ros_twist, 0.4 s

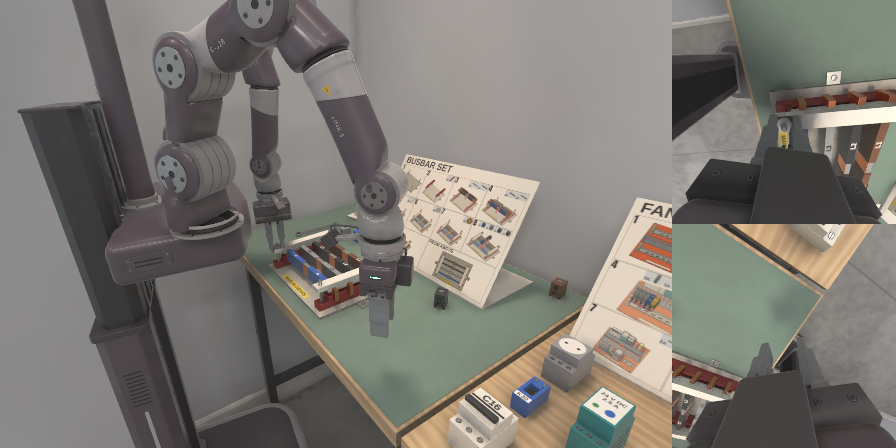R 294 -423 988, 0 0 -100, -64 -77 0, 36. L 226 59 940, 0 -1 -100, 99 -13 0, 19. Base. Camera 60 -855 1361, 33 87 -38, 93 -37 -6

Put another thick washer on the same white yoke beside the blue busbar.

right_twist: {linear: {x: -0.001, y: 0.001, z: 0.001}, angular: {x: 0.00, y: 0.00, z: 0.00}}
right_gripper: {position: 0.036}
left_twist: {linear: {x: 0.000, y: -0.001, z: -0.002}, angular: {x: 0.00, y: -0.01, z: 0.00}}
left_gripper: {position: 0.034}
cmd_vel: {linear: {x: 0.000, y: 0.000}, angular: {z: 0.000}}
